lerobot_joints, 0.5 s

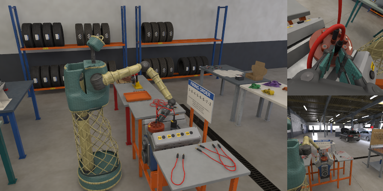R joints 107 -10 -32 85 4 -68 136, 648 -465 91, -69 -34 -64, -45 89 1, 15. Torso joints 826. Base. Camera -29 -2282 1128, 25 90 -37, 96 -27 -1
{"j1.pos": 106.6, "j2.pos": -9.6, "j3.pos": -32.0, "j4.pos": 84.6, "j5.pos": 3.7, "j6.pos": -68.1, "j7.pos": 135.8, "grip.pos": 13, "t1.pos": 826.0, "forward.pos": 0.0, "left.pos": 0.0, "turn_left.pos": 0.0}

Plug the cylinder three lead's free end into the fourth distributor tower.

{"j1.pos": 108.3, "j2.pos": -11.1, "j3.pos": -31.7, "j4.pos": 87.9, "j5.pos": 3.0, "j6.pos": -62.1, "j7.pos": 134.3, "grip.pos": 0, "t1.pos": 826.0, "forward.pos": 0.1, "left.pos": 0.0, "turn_left.pos": 0.0}
